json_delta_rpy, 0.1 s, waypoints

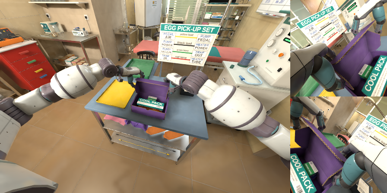R 748 20 195, 27 16 -95, 82 47 32, 47, tips 21 24 153, 30 90 154, 6 92 154. L 751 237 195, 25 -18 -95, -80 52 -31, 50, tips 21 -23 153, 30 -93 155, 6 -93 154. Base. Head 16 44. Camera 190 23 636, 69 20 -69, 28 -96 0

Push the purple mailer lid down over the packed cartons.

{"right": {"position": {"x": -16.6, "y": 0.1, "z": -9.6}, "rotation": {"roll": 0.0, "pitch": -3.6, "yaw": 0.0}, "grip": 0.41, "thumb": {"thumb_x": 0.6, "thumb_y": -0.6, "thumb_z": 0.6}, "index": {"index_x": 0.0, "index_y": 3.1, "index_z": 0.7}, "middle": {"middle_x": 0.0, "middle_y": 1.3, "middle_z": -0.5}}, "left": {"position": {"x": -15.6, "y": 0.2, "z": -9.6}, "rotation": {"roll": -0.5, "pitch": -3.8, "yaw": 0.0}, "grip": 0.43, "thumb": {"thumb_x": 1.2, "thumb_y": 0.6, "thumb_z": 0.2}, "index": {"index_x": 0.8, "index_y": -0.8, "index_z": 0.4}, "middle": {"middle_x": 0.0, "middle_y": -0.2, "middle_z": 0.1}}, "base": {"forward": -0.2, "left": 0.1, "turn_left": 0.0}, "head": {"pan": -0.2, "tilt": -0.1}}
